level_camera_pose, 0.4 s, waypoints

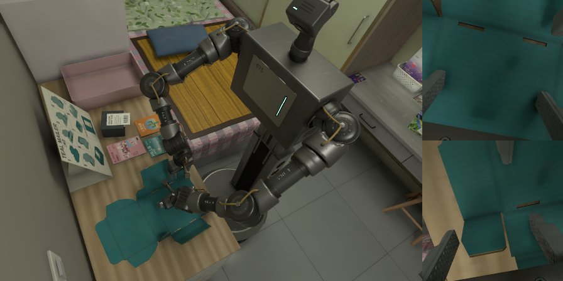R 11 1174 610, -1 100 1, -83 0 -55, 84. L -23 1209 494, -25 90 37, 83 0 56, 108. Base. Camera 1227, 11 82 57, 99 -14 0
R503793403499600501417500445084 L494802374475590537583500556108 B500500500

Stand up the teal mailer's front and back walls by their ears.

R499791400 L495805374475590537583500556108
